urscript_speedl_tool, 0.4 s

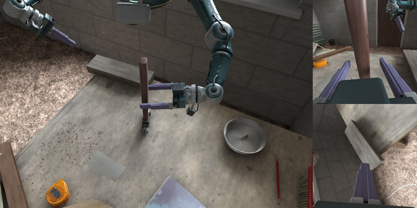R -343 621 830, 68 73 7, -70 67 -24, 0. L -35 631 550, -98 16 9, 9 -1 100, 71. Camera 793, 0 77 63, 100 -1 0

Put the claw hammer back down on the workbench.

speedl(in_tool([0.000, 0.000, 0.000, 0.00, 0.00, 0.00]), a=5) # right
rq_move(255) # right
speedl(in_tool([0.002, -0.001, -0.005, 0.00, 0.00, 0.00]), a=5) # left
rq_move(155) # left
